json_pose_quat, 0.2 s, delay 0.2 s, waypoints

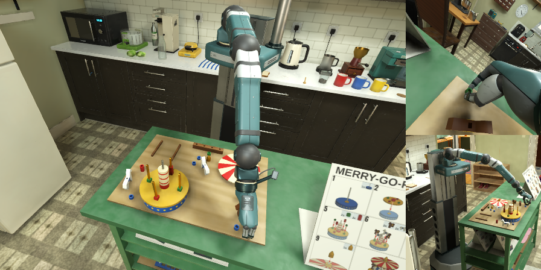R 639 452 925, -7 14 -99, 91 41 0, 3, tips 15 33 124, 16 57 125, 7 44 72. Base. Camera 1016 508 1543, -67 -44 -60, -58 81 5
{"arm": {"position": [0.639, 0.452, 0.925], "rotation": [0.067, -0.540, -0.838, -0.041], "gripper": 0.003, "thumb": [0.015, 0.033, 0.124], "index": [0.016, 0.057, 0.125], "middle": [0.007, 0.044, 0.072]}, "base": [0.000, 0.000, 0.000]}

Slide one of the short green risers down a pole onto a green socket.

{"arm": {"position": [0.644, 0.422, 0.979], "rotation": [0.065, -0.542, -0.837, -0.043], "gripper": 0.000, "thumb": [0.016, 0.043, 0.121], "index": [0.018, 0.048, 0.122], "middle": [0.007, 0.044, 0.067]}, "base": [0.001, 0.000, 0.000]}
